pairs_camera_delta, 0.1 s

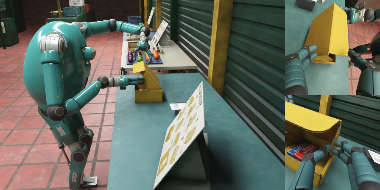R -6 -81 1509, 92 -4 40, 40 2 -92, 0, tips 0 -10 146, 12 11 147, -12 3 146. L -4 -232 1698, -10 91 -40, -97 -18 -17, 80, tips 0 49 146, 12 -48 146, -12 -48 147. Base. Camera 1410, -1 -93 -37

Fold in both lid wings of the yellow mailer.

R: position x=+1 y=+2 z=+1 rotation rx=-0.4 ry=-0.2 rz=+0.4 grip=-1 thumb thumb_x=+0 thumb_y=+9 thumb_z=-4 index index_x=+0 index_y=-11 index_z=-4 middle middle_x=+0 middle_y=-6 middle_z=-3 | L: position x=+6 y=+13 z=-37 rotation rx=+0.3 ry=+2.0 rz=+1.8 grip=+1 thumb thumb_x=+0 thumb_y=+1 thumb_z=+0 index index_x=+0 index_y=+0 index_z=+0 middle middle_x=+0 middle_y=+0 middle_z=+0 | base forward=+0 left=+0 turn_left=+0.0
